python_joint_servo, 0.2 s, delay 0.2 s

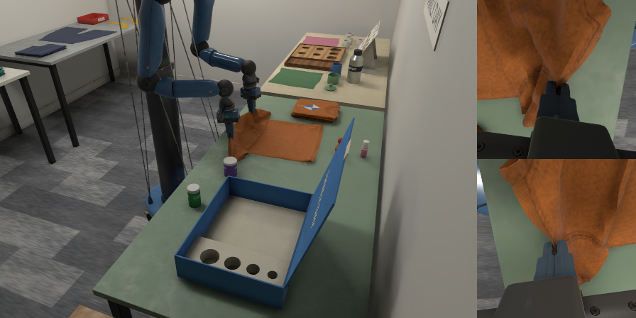R joints -23 -20 110 -2 -84 -80, 310 -129 68, 10 0 -100, 97 22 10, 4. L joints -17 -20 109 -1 -84 -88, 318 150 67, 9 0 -100, -96 26 -9, 4. Torso joints 801. Base. Camera 855 -1454 881, -30 78 -55, 94 35 -1
right.servo_j([-0.394, -0.356, 1.913, -0.037, -1.465, -1.396])
right.gripper.move(0.004)
left.servo_j([-0.292, -0.353, 1.907, -0.025, -1.462, -1.538])
left.gripper.move(0.004)
torso.move(0.801)
base.move(0.000, 0.000, 0.000)

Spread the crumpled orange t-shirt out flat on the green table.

right.servo_j([-0.350, -0.322, 2.041, -0.049, -1.525, -1.418])
right.gripper.move(0.000)
left.servo_j([-0.241, -0.332, 2.048, -0.024, -1.521, -1.555])
left.gripper.move(0.000)
